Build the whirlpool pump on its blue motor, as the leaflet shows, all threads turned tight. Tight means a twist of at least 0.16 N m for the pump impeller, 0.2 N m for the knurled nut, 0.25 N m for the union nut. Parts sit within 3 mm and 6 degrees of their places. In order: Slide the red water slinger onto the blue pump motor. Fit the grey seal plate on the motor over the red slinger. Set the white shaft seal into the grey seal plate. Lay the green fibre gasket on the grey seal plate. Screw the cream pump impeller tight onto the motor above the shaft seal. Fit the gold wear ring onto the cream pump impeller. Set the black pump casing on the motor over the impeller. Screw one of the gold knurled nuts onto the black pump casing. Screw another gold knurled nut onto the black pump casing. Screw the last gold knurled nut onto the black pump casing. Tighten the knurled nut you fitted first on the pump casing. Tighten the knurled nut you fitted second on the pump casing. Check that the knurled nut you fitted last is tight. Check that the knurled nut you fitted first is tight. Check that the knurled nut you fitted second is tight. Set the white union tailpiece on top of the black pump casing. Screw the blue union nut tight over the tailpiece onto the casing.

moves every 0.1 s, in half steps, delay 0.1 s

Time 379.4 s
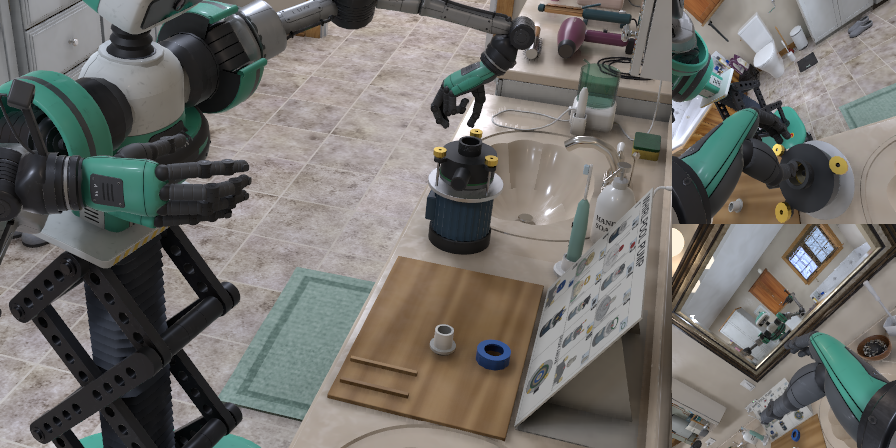C531 R472618490573504568568493427096t515488623i521606624m504606625r487607622l472604602e386693502 L573698693503600500600497496035t515478624i523428625m506428625r490459566l479461560e516638697

L501500503500484500500
L503498503500484500500
L503500503500486500500
L502500501500486500500
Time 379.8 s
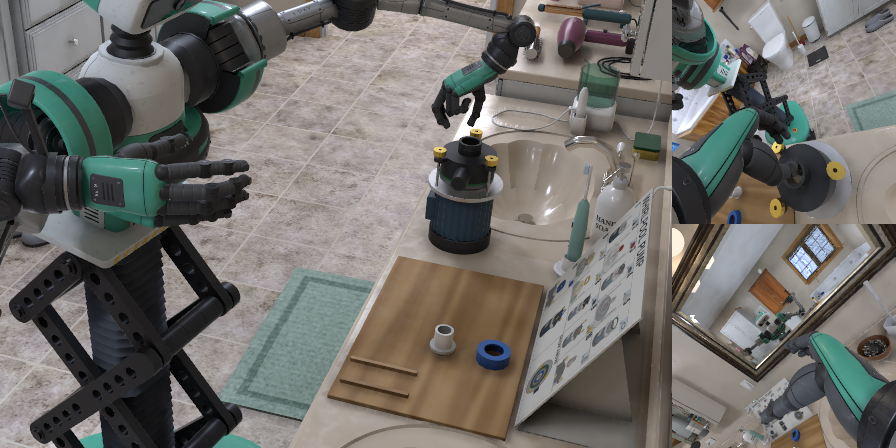C531 R472618490573504568568493427096t515488623i521606624m504606625r487607622l472604602e386693502 L573698693502600500600498506035t515478624i523428625m506428625r490459566l479461560e516639696

L502500501500486500500
L503498503500484500500
L503498503500484500500
L501500503500486500500
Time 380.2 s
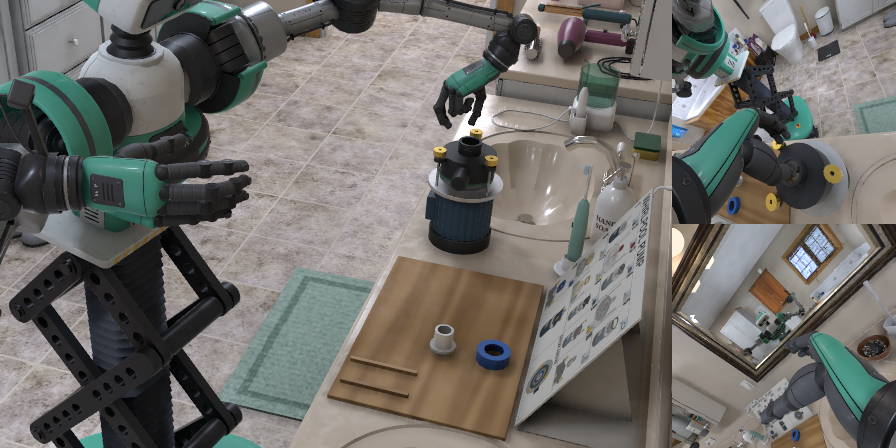C531 R472618490573504568568493427096t515488623i521606624m504606625r487607622l472604602e386693502 L573698694502600500599498516035t515478624i523428625m506428625r490459566l479461560e517640696

L501500503498486499500
L501500503498486499500
L503500503500484500500
L504500502500484500500
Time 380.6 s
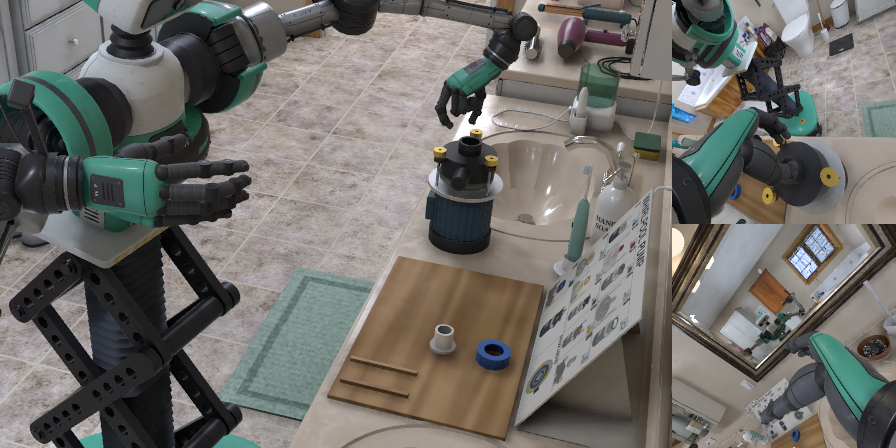C531 R472618490573504568568493427096t515488623i521606624m504606625r487607622l472604602e386693502 L574698694502600500596498528035t515478624i523428625m506428625r490459566l479461560e517641696

L502500501500484500500
L501498503500482500500
L503498503500476500500
L504500506498470499500e494516513
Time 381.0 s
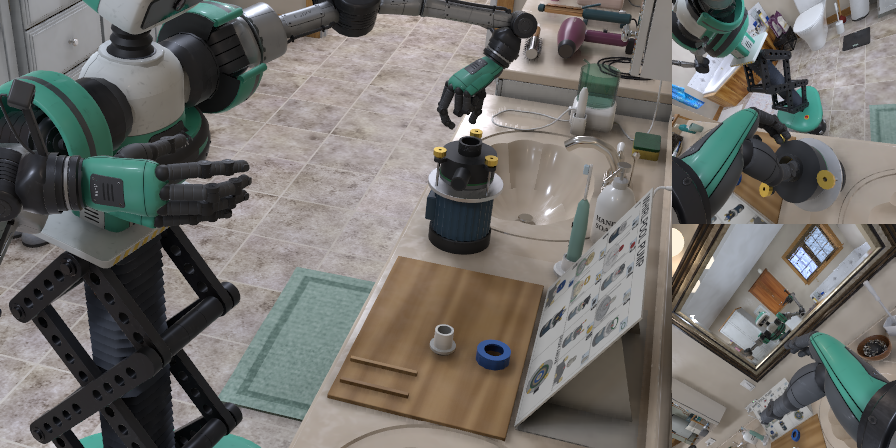C531 R472618490573504568568493427096t515488623i521606624m504606625r487607622l472604602e386693502 L574698695502600500593498538035t515478624i523428625m506428625r490459566l479461560e517642696

L506502507498464499500
L506502507500460500500e491520520
L506500507501460498500e489516521
L506498507500460500500
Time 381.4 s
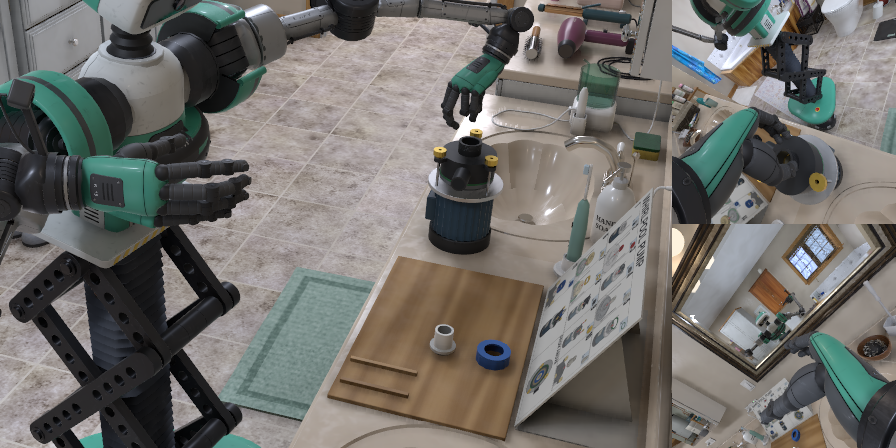C531 R472618490573504568568493427096t515488623i521606624m504606625r487607622l472604602e386693502 L576698696502600500578498562035t515478624i523428625m506428625r490459566l479461560e515646700

L506498507498460499500
L507498505498462499500
L503500503498476499500
hold
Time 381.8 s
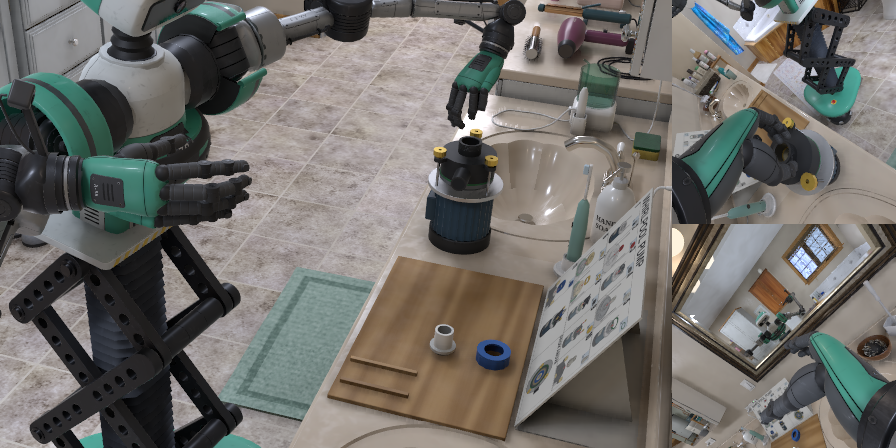C531 R472618490573504568568493427096t515488623i521606624m504606625r487607622l472604602e386694502 L577698697502600500561499579035t515478624i523428625m506428625r490459566l479461560e513647703

hold
L500500500
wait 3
L499500502
hold
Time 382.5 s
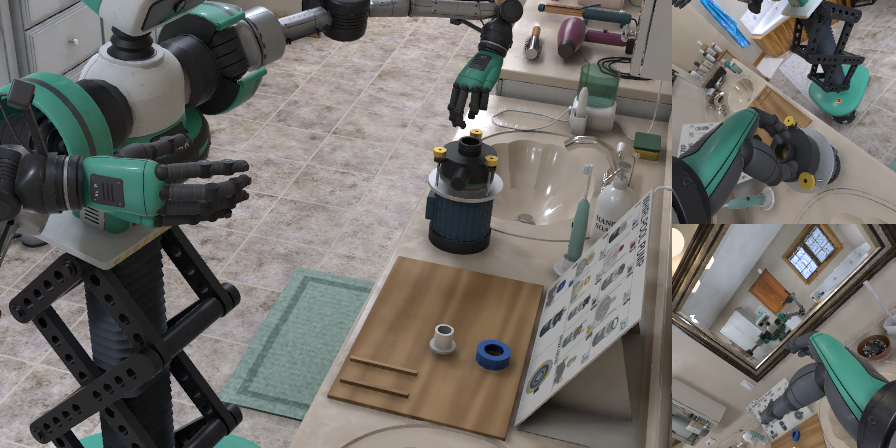C531 R472618490573504568568493427096t515488623i521606624m504606625r487607622l472604602e386694502 L577698698502600499558499581035t515478624i523428625m506428625r490459566l479461560e513647704

hold
L500500500
hold
L502500501500490500500
L503500503500476500500
L504500506500464500500
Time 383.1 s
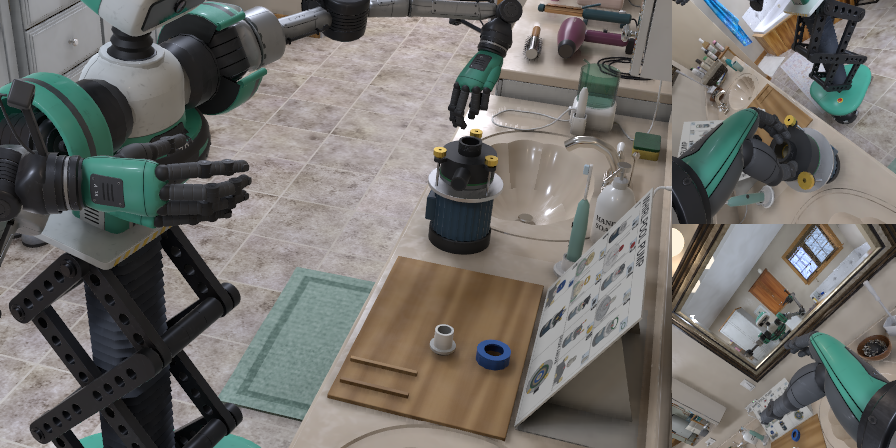C531 R472618490573504568568493427096t515488623i521606624m504606625r487607622l472604602e386694502 L577698698502600500552499586035t515478624i523428625m506428625r490459566l479461560e512647705

L506500507501460498500
L506498507499460497500
L506498507498460499500
L506500507498460499500
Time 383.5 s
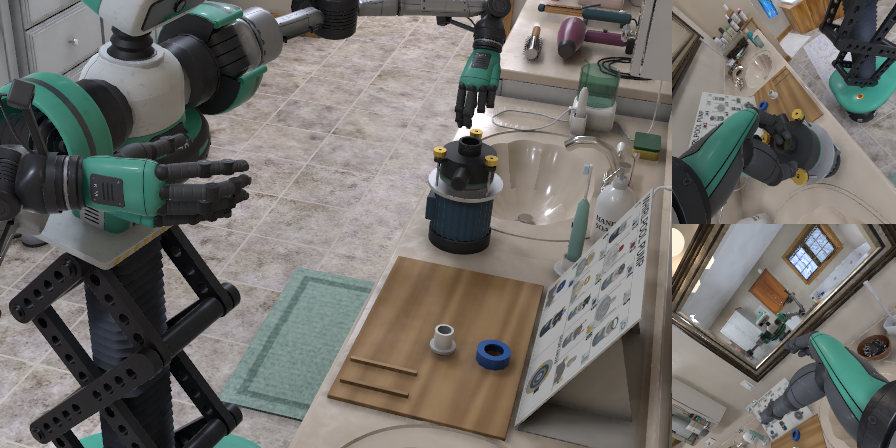C531 R472618490573504568568493427096t515488623i521606624m504606625r487607622l472604602e386694502 L578698699502600500529499596035t515478624i523428625m506428625r490459566l479461560e508649710

L507500505500460500500
L507500505500460500500
L507498505498460499500
L506500507498460499500
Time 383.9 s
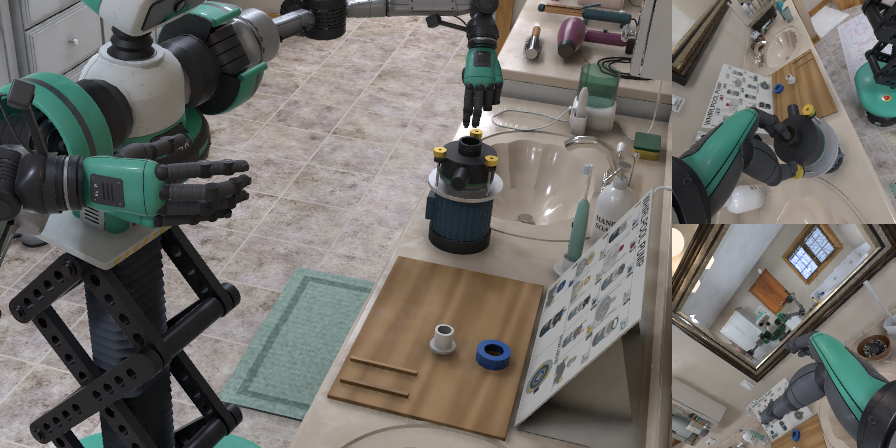C531 R472618490573504568568493427096t515488623i521606624m504606625r487607622l472604602e386694502 L580698700501600500501500600035t515478624i523428625m506428625r490459566l479461560e502652715

L506500507499460497500
L504500506501460498500e468516523
L504498506500460500500
L506498507498460499500
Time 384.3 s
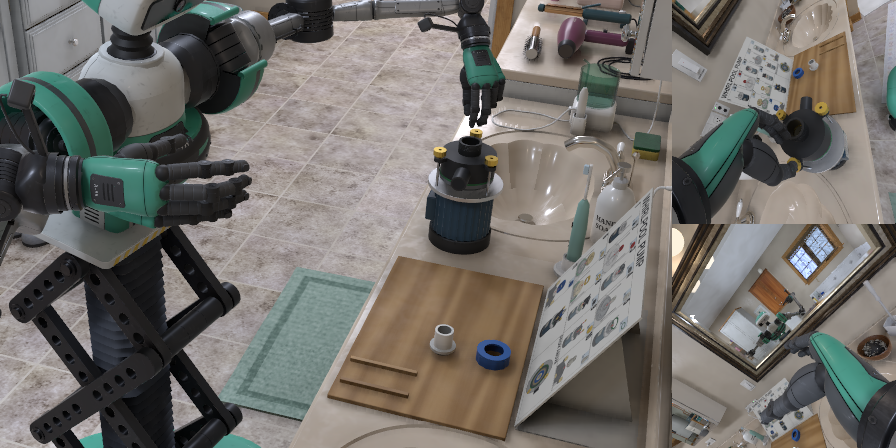C531 R472618490573504568568493427096t515488623i521606624m504606625r487607622l472604602e386694502 L581698702502600500473500596035t515478624i523428625m506428625r490459566l479461560e495656720

L506502507498460499500
L507500505498460499500
L507500505500460500500
L506500507500460500500
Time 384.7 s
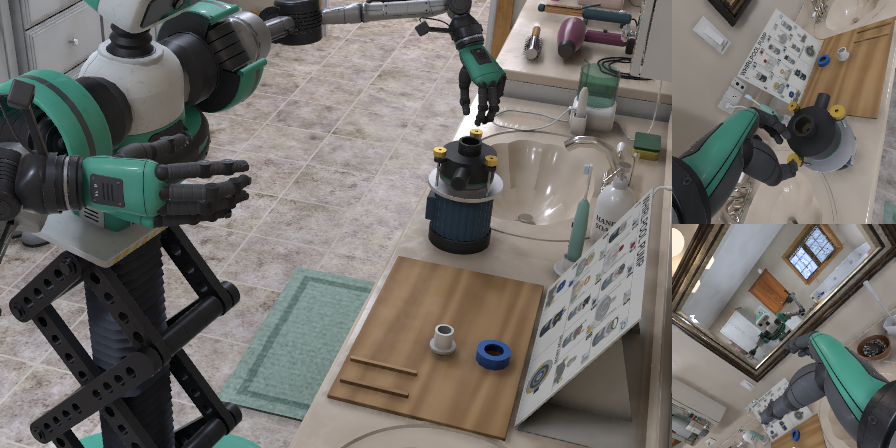C531 R472618490573504568568493427096t515488623i521606624m504606625r487607622l472604602e386693502 L582698703501600500444501583035t515478624i523428625m506428625r490459566l479461560e488660724

L506500507501460498500
L506502507501460498500
L507504505498460499500
L507506505498460499500
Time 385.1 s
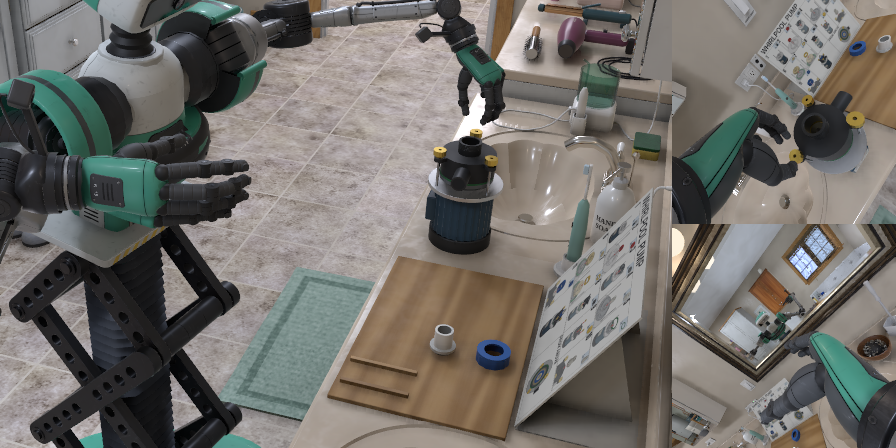C531 R472618490573504568568493427096t515488623i521606624m504606625r487607622l472604602e386693502 L583699705502600500425501566035t515478624i523428625m506428625r490459566l479461560e484662725

L505508504500462500500
L504512506500468500500
L503518503500478500500
L501518503500488500500
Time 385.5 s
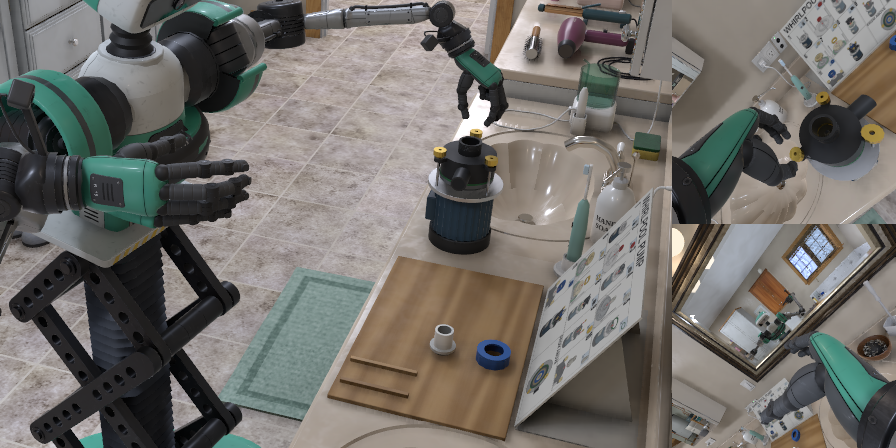C531 R472618490573504568568493427096t515488623i521606624m504606625r487607622l472604602e386693502 L584701706502600500411502545035t515478624i523428625m506428625r490459566l479461560e481663727

L499510502500494500500
L500502500
hold
hold
hold
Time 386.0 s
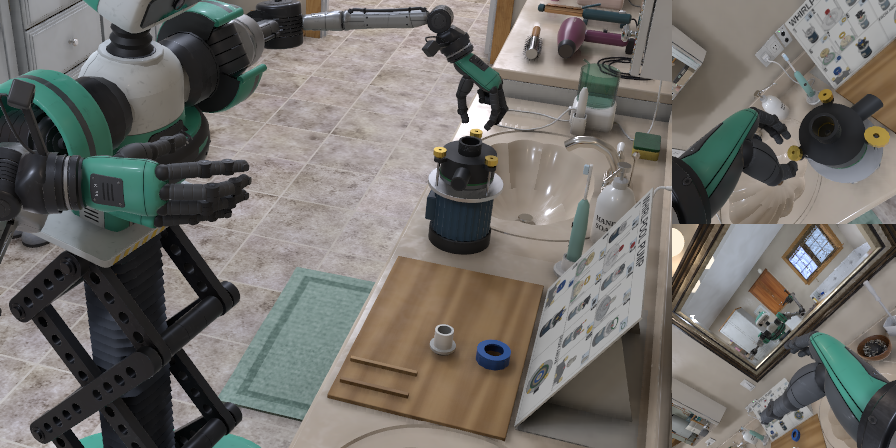C531 R472618490573504568568493427096t515488623i521606624m504606625r487607622l472604602e386693502 L584703706502600499409502542035t515478624i523428625m506428625r490459566l479461560e480663727

L500512500500502500500
L500524500
L497528501
L497522501
L500514500
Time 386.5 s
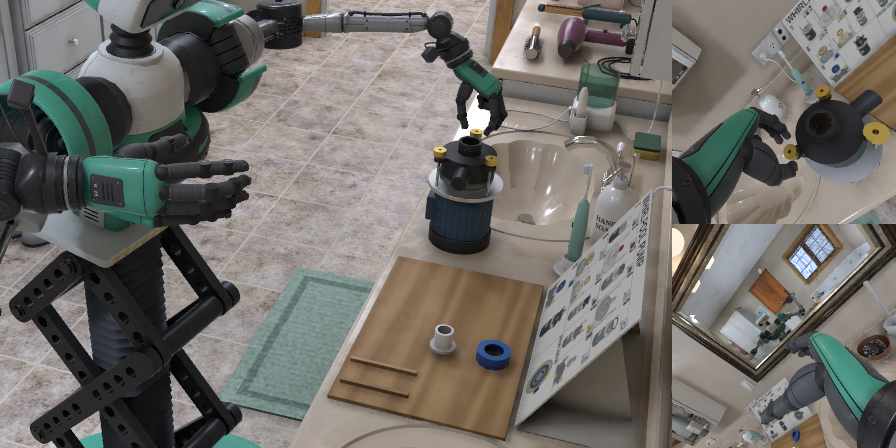C531 R472618490573504568568493427096t515488623i521606624m504606625r487607622l472604602e386693502 L584707706501600500410501543035t515478624i523428625m506428625r490459566l479461560e480663727

hold
L500500500
hold
Lt500498500i500503500m500502500
Lt500496500i500505500m500504500
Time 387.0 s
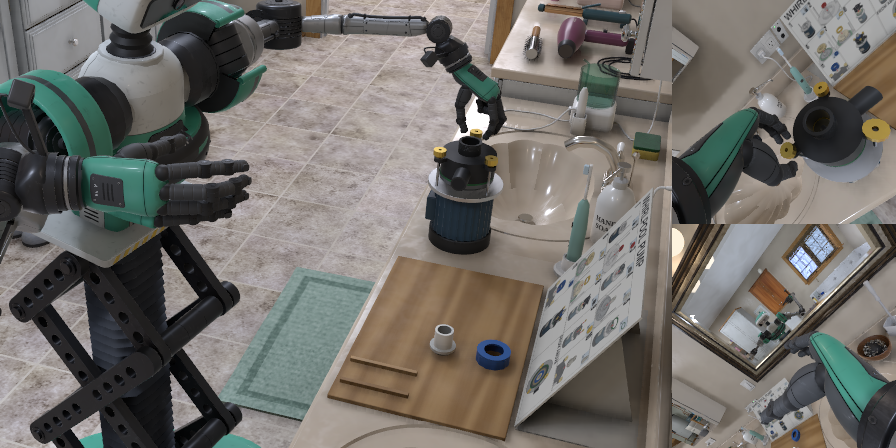C531 R472618490573504568568493427096t515488623i521606624m504606625r487607622l472604602e386693502 L584708706502600500410502543034t515478624i523429625m506429625r490459566l479461560e480663727

Lt500496500
Lt500496500i500505500m500504500
Lt500497500i500505500m500504500
Lt500497500i500505500m500504500
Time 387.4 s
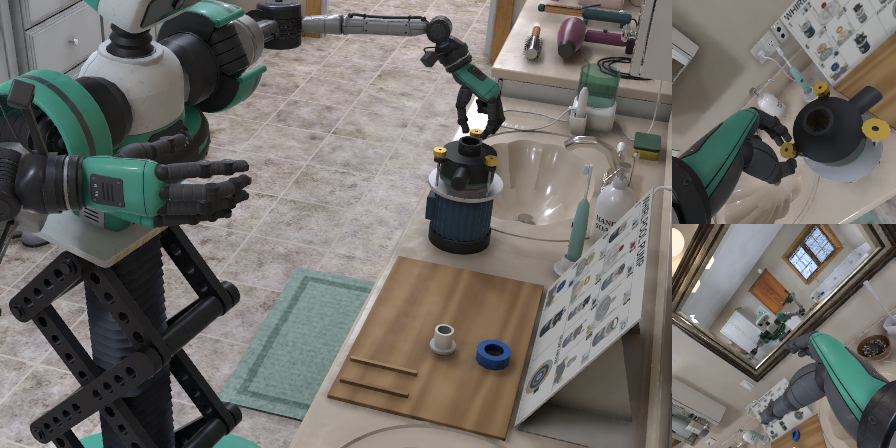C531 R472618490573504568568493427096t515488623i521606624m504606625r487607622l472604602e386693502 L584708706502600500410502543024t515473624i523435626m506434625r490459566l479461560e480663727

Lt500497500i500505500m500504500
Lt500497500i500500499m500504500
Lt500496499i500504499m500502499
Lt501484495i499510497m500506497r500500498l500500498
Lt502478492i498513496m500509495r500500497
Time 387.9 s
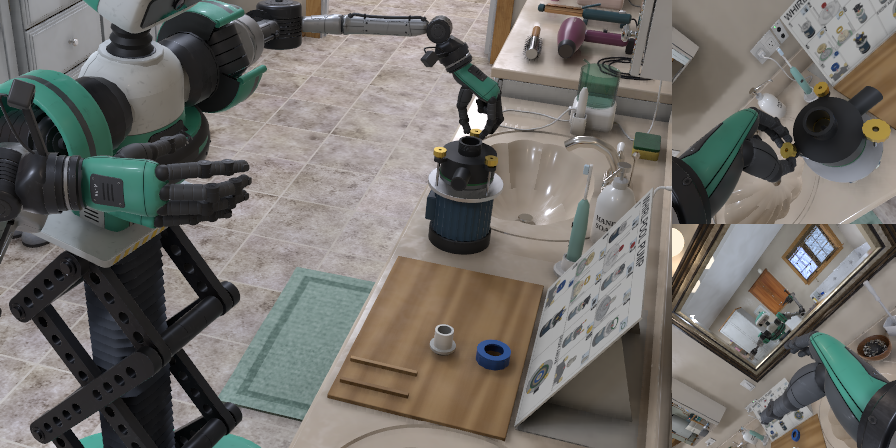C531 R472618490573504568568493427096t515488623i521606624m504606625r487607622l472604602e386693502 L584708706502600500410502543020t515471624i524437625m506436625r490459566l479461560e480663727

Lt502479493l501500497
L500498500500502500500i498513496m499510496r500500497
L498498499500508500500r500500497l501499498
L498498499500518500500t502479493r500500497l500500498
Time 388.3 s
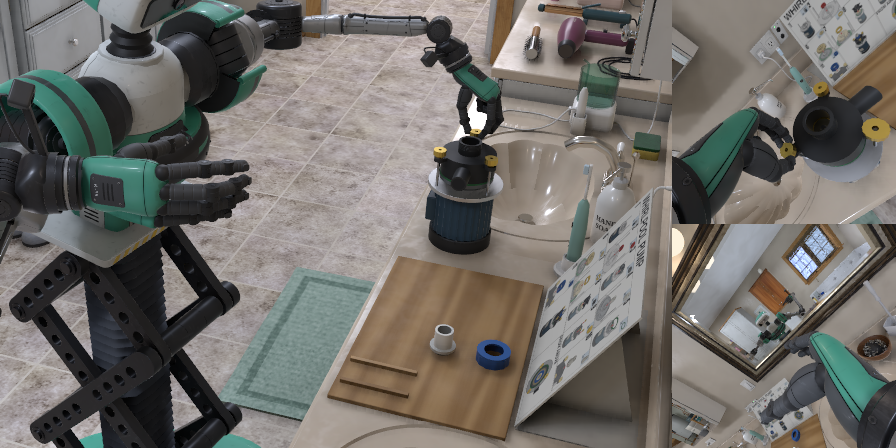C531 R472618490573504568568493427096t515488623i521606624m504606625r487607622l472604602e386693502 L584708706501600499410502543017t515470624i524438625m506437624r490460562l479460556e480663727

L498498499500534500500r500500497l500500498
L500498500500546500500t503476492i497515495m500511496r500500497l500500498
L500498500500536500500t502478492i497514495m500510496l500499498
Lt502479493m500509497r500499497l500499498
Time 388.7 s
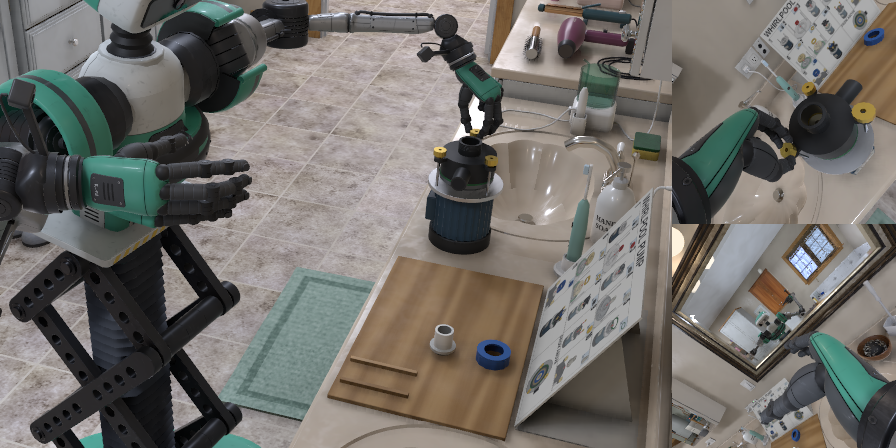C531 R472618490573504568568493427096t515488623i521606624m504606625r487607622l472604602e386693502 L584708706502600499423502564017t516470624i524437626m506438624r490460559l479460554e483662726

Lm500508497l500499498
Lt501478492m500509496
L498498499500506500500t502473490i498517494m500511495r499499499l500499499
L497498501502530501500t502470488i498518493m500512494
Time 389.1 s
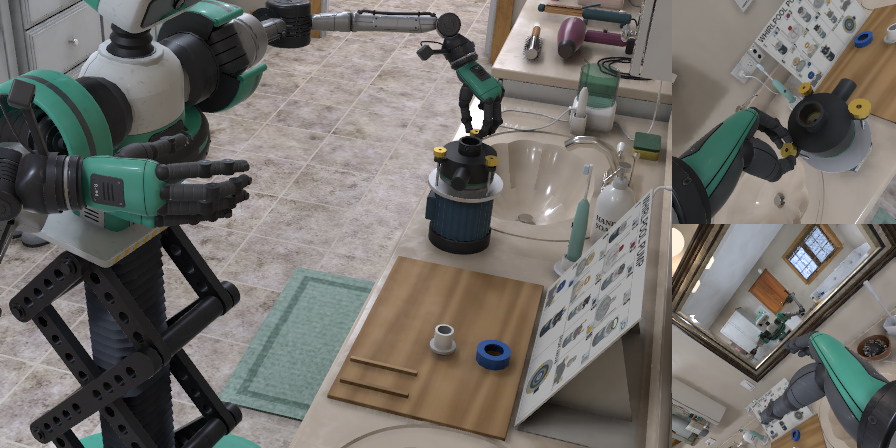C531 R472618490573504568568493427096t515488623i521606624m504606625r487607622l472604602e386693502 L584708706502600499425502566017t516470624i523437626m506438625r491459557l478459552e484662725

L497498501502550501500r499498499
L498498499502542501500m500513494
Lt502474490i497517494m500511495
L497498501500504500500t501480493i498513496m500508497
